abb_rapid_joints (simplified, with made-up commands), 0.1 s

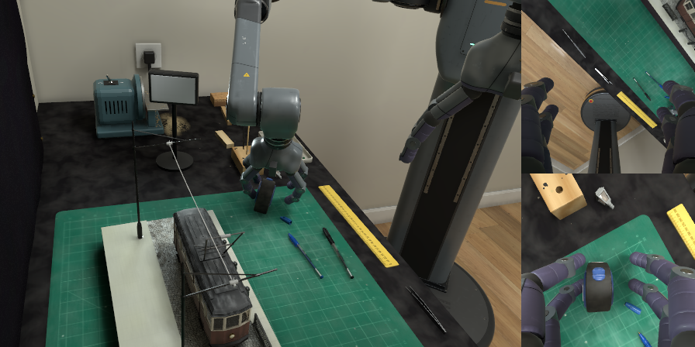R joints 90 69 -117 95 -89 85 98, 450 -378 46, -36 -12 -93, -30 95 0, 62, tips 22 -41 176, 22 40 176, -22 40 176, -22 -42 178. L joints 99 21 -88 69 -84 97 -41, 657 -7 341, 0 0 -100, 0 -100 0, 151, tips 22 88 176, 22 -88 176, -22 -88 176, -22 88 176. Torso joints 634. Camera 1277 -63 625, -79 -33 -52, -44 89 9
T_ROB_R: MoveAbsJ [90.3,68.9,-117.3,95.2,-89.2,84.8,98.3], v10, fine, tool0;
T_ROB_R: g_MoveTo 61.9;
T_ROB_R: Set_thumb [22.2,-40.8,175.8];
T_ROB_R: Set_index [22.1,40.4,176.1];
T_ROB_R: Set_middle [-22.1,40.3,175.9];
T_ROB_R: Set_ring [-22.1,-41.7,177.8];
T_ROB_L: MoveAbsJ [98.9,20.9,-88.4,68.8,-83.9,97.4,-41.5], v10, fine, tool0;
T_ROB_L: g_MoveTo 151.3;
T_ROB_L: Set_thumb [22.1,87.6,175.9];
T_ROB_L: Set_index [22.1,-87.6,175.9];
T_ROB_L: Set_middle [-22.1,-87.6,175.9];
T_ROB_L: Set_ring [-22.1,87.6,175.9];
Set_torso [634.2];

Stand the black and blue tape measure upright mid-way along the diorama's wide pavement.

T_ROB_R: MoveAbsJ [90.4,69.1,-117.2,95.4,-89.2,85.0,98.4], v20, fine, tool0;
T_ROB_R: g_MoveTo 62.1;
T_ROB_R: Set_thumb [22.2,-40.7,176.0];
T_ROB_R: Set_index [22.1,40.7,176.1];
T_ROB_R: Set_middle [-22.1,40.9,176.1];
T_ROB_R: Set_ring [-22.1,-39.5,175.7];
T_ROB_L: MoveAbsJ [98.9,21.0,-88.4,69.0,-83.9,97.3,-41.5], v30, fine, tool0;
